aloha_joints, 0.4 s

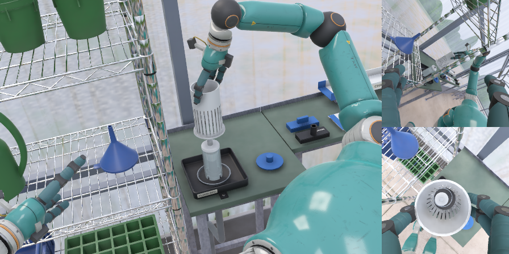R joints 149 68 -78 98 -70 96 -40, 502 -121 297, 33 9 -94, 27 -96 1, 72, tips 0 -49 146, 12 40 147, -12 40 147. L joints 46 68 44 97 -48 88 -64, 432 348 331, 33 -94 -10, -52 -27 81, 126, tips 0 75 145, 12 -74 147, -12 -74 147. Torso joints 378. Base. Camera -234 573 858, 64 -54 -55, -70 -70 -12
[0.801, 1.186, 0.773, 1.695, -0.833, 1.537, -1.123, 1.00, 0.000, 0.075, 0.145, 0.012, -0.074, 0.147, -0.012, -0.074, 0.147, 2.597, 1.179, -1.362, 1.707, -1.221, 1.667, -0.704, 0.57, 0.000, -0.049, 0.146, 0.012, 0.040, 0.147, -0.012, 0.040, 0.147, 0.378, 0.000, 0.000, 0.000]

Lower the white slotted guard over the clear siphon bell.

[0.800, 1.185, 0.774, 1.695, -0.833, 1.538, -1.123, 1.00, 0.000, 0.075, 0.145, 0.012, -0.074, 0.147, -0.012, -0.074, 0.147, 2.587, 1.176, -1.355, 1.760, -1.219, 1.644, -0.666, 0.46, 0.000, -0.027, 0.144, 0.012, 0.021, 0.144, -0.012, 0.022, 0.144, 0.378, 0.000, 0.000, 0.000]
